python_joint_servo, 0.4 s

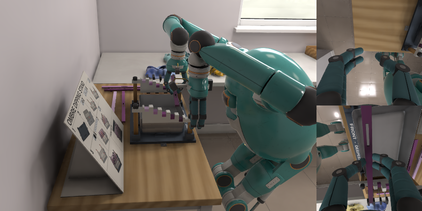R joints 138 51 -78 113 -67 90 -84, 395 -22 164, 2 -3 -100, 100 -5 3, 11, tips 0 -15 145, 12 13 146, -12 13 147. L joints 137 107 -78 115 -63 108 -48, 388 368 229, 0 0 -100, 1 -100 0, 27, tips 0 23 146, 12 -22 147, -12 -21 146. Torso joints 355. Base. Camera 562 1111 648, -8 -89 -44, -100 7 3
right.servo_j([2.408, 0.882, -1.356, 1.975, -1.168, 1.577, -1.465])
right.gripper.move(0.011)
right.move_thumb(0.000, -0.015, 0.145)
right.move_index(0.012, 0.013, 0.146)
right.move_middle(-0.012, 0.013, 0.147)
left.servo_j([2.385, 1.876, -1.357, 2.014, -1.099, 1.887, -0.832])
left.gripper.move(0.027)
left.move_thumb(0.000, 0.023, 0.146)
left.move_index(0.012, -0.022, 0.147)
left.move_middle(-0.012, -0.021, 0.146)
torso.move(0.355)
base.move(0.000, 0.000, 0.000)

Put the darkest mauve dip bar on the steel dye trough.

right.servo_j([2.387, 0.811, -1.373, 1.977, -1.210, 1.538, -1.473])
right.gripper.move(0.000)
right.move_thumb(0.000, 0.000, 0.138)
right.move_index(0.012, 0.002, 0.142)
right.move_middle(-0.012, 0.000, 0.142)
left.servo_j([2.383, 1.878, -1.359, 2.015, -1.100, 1.884, -0.833])
left.move_index(0.012, -0.022, 0.146)
